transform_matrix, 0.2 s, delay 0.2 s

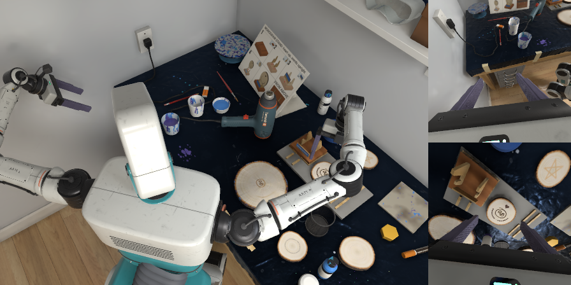R 472 -497 97, -25 3 -97, -22 -98 3, 122. L 470 478 182, 45 -48 -75, -73 -68 0, 96. Base. Camera -317 -255 1197, 57 15 -81, 25 -97 0
right matrix: 0.943 -0.219 -0.251 0.472 -0.219 -0.975 0.028 -0.497 -0.251 0.029 -0.967 0.097; gripper: 0.122
left matrix: 0.515 -0.729 0.451 0.470 -0.551 -0.685 -0.478 0.478 0.657 -0.003 -0.754 0.182; gripper: 0.096
base: 0.000 0.000 0.000

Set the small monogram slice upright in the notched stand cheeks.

right matrix: 0.931 -0.197 -0.307 0.471 -0.188 -0.980 0.060 -0.503 -0.313 0.001 -0.950 0.076
left matrix: 0.515 -0.729 0.452 0.470 -0.550 -0.685 -0.478 0.478 0.657 -0.003 -0.754 0.182
